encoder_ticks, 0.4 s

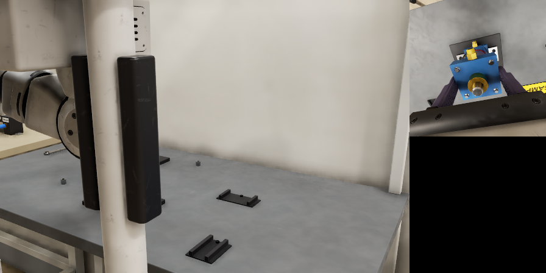R joints -106 105 83 129 73 86 -23, 520 233 155, 0 0 -100, -1 100 0, 76. Torso joints 674. Base. Camera -204 -461 430, 82 51 -25, 53 -85 0
836,3248,2988,3515,2882,3027,1782,76,674,0,0,2048

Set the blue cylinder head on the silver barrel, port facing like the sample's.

837,3242,3003,3521,2898,3017,1778,66,674,0,0,2048
